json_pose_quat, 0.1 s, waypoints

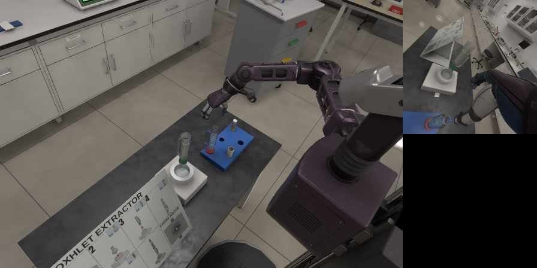R 494 -160 1007, -1 0 -100, 33 95 0, 65, tips 13 1 105, 20 78 106, 6 78 106, -8 34 55, -18 33 50. Base. Camera 77 432 1709, 41 -52 -75, -69 -71 12
{"arm": {"position": [0.494, -0.160, 1.007], "rotation": [0.003, -0.165, -0.986, -0.001], "gripper": 0.065, "thumb": [0.013, 0.001, 0.105], "index": [0.020, 0.078, 0.106], "middle": [0.006, 0.078, 0.106], "ring": [-0.008, 0.034, 0.055], "little": [-0.018, 0.033, 0.050]}, "base": [0.000, 0.000, 0.000]}

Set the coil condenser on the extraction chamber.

{"arm": {"position": [0.497, -0.187, 0.952], "rotation": [0.001, -0.077, -0.997, -0.002], "thumb": [0.013, 0.001, 0.104], "index": [0.020, 0.077, 0.105]}, "base": [0.000, 0.000, -0.001]}
